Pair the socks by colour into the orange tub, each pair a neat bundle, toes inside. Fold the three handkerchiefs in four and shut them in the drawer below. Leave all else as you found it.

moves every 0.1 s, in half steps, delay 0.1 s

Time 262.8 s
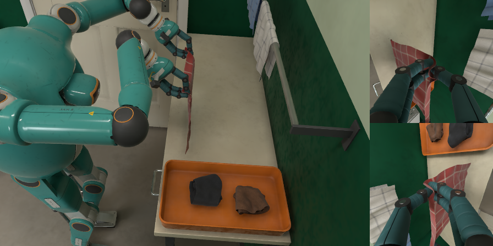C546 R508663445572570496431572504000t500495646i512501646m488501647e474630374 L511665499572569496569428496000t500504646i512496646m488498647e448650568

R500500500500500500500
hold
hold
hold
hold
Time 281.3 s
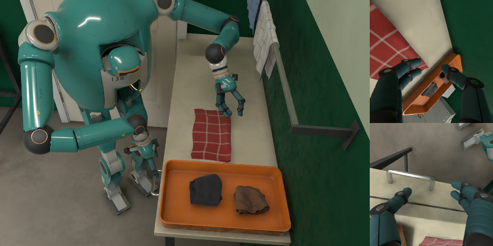C546 R484756434526597498481507598080t500451646i512547647m488548647e400687410 L556710467536582455564443448040t500529645i512472646m488472647e557673564

R507522499
R504512500
hold
hold
hold
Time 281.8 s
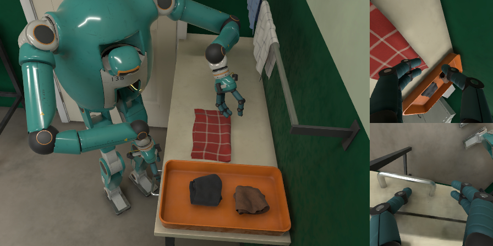C546 R485759434526597498481507598080t500451646i512547647m488548647e401689411 L556710467536582455564443448040t500529645i512472646m488472647e557673564

R500508500
R503518499
R506526501
R508532502
R506534501
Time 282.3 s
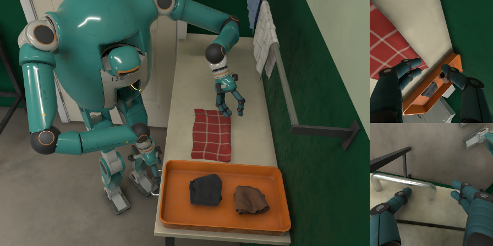C546 R486764434526597498481507598080t500451646i512547647m488548647e402691413 L556710467536582455564443448040t500529645i512472646m488472647e557673564

R504530500
R504522500
R504514500
R504506500
R504502500
